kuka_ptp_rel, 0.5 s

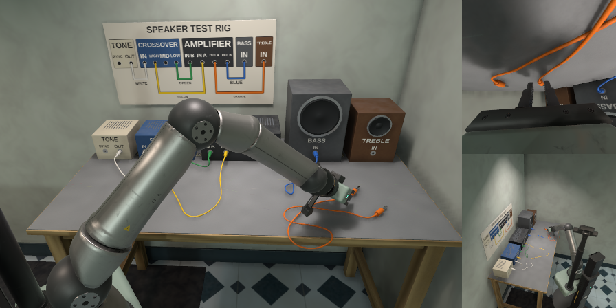R joints 5 39 -6 92 104 12 72, 772 -81 833, 78 4 -62, -4 100 0, 22. Torso joints 362. Base. Camera 45 -519 1431, 50 71 -49, 81 -59 -3

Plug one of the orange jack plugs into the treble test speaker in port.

PTP_REL {A1 0.36, A2 4.04, A3 0.87, A4 -4.60, A5 -2.15, A6 -0.70, A7 2.35}
